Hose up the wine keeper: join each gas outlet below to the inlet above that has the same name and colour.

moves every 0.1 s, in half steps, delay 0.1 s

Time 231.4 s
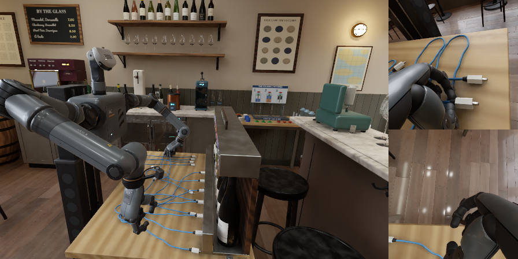C517 R463616386538580546454560435011t517527607i526566609m506543575r487541567e377523387 L455656607495597523583491555000t516458606i525441608m506456570r487460562e417556632

L485448446502526490500m500500497r500500497
L485458434501540486500
L491472432501548483500m500500497r500499498e507480496
L495482433498550483500
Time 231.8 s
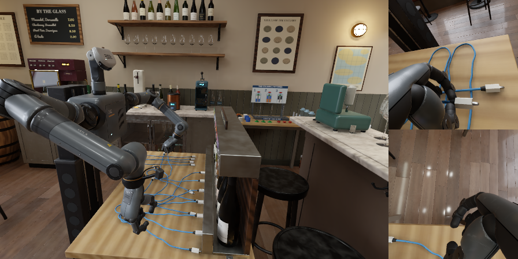C517 R463616386538580546454560435011t517527607i526566609m506543575r487541567e377523387 L453648596509597524592483536000t516458606i525441608m506456567r487460559e416550632

L500490435495550483500
L501494439495550483500m500499498r500499499
L504496442494550484500
L503498445491550484500
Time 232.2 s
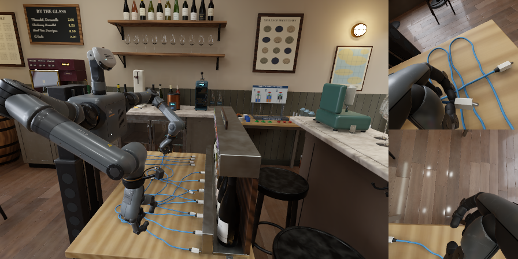C517 R463616386538580546454560435011t517527607i526566609m506543575r487541567e377523387 L454645581531594511595469496000t516458606i525441608m506456564r487458558e419551631

L503500445489550485500r500499499
L506502445488550487500
L509502448486548488500
L510502447486550488500
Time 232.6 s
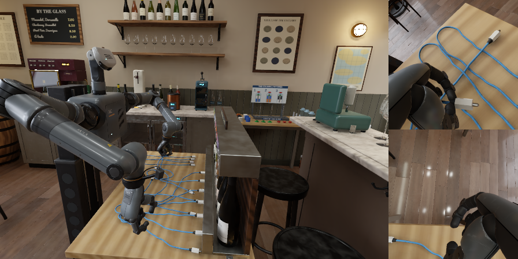C517 R463616386538580546454560435011t517527607i526566609m506543575r487541567e377523387 L455645568541590488584457465000t516458606i525441608m506455564r486457557e422553630

L518504448485550490500
L527506450483550491500
L538510456483550494500
L551512464482550495500
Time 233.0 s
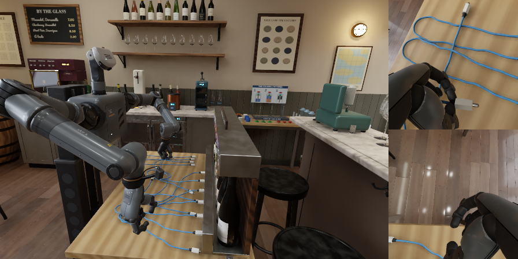C517 R463616386538580546454560435011t517527607i526566609m506543575r487541567e377523387 L460646557539585465565448445000t516458606i525441608m506455564r486457557e425556628

L563512474480550496500
L577514486482550498500e520510487
L585518498486538499500
L586518505492520500500
